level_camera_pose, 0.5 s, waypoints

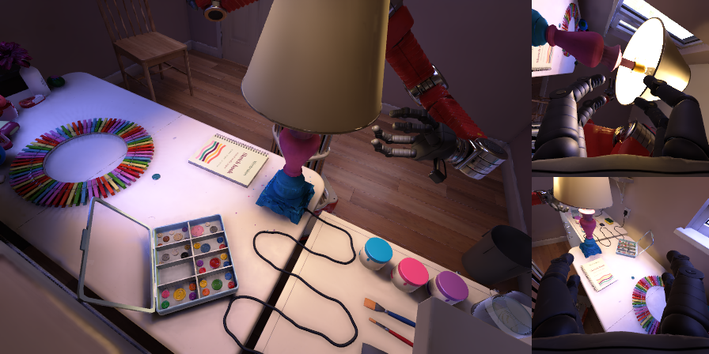R -243 193 810, 35 36 -87, -88 -21 -44, 126, tips 18 -74 147, 18 74 147, -18 74 147, -18 -74 147. L 290 318 450, -98 -18 11, 13 -92 -37, 54, tips 18 40 147, 18 -30 147, -18 -30 147, -18 30 147. Camera 1336, 6 74 67, 100 -8 0
R439548453535536413412479456126t500500500i500500500m500500500r500500500 L573580363402482511513408463054t500500500i500500500m500500500r500500500

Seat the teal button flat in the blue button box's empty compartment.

L559589387408463512505459409038t500490500i500504500m500504500r500496500
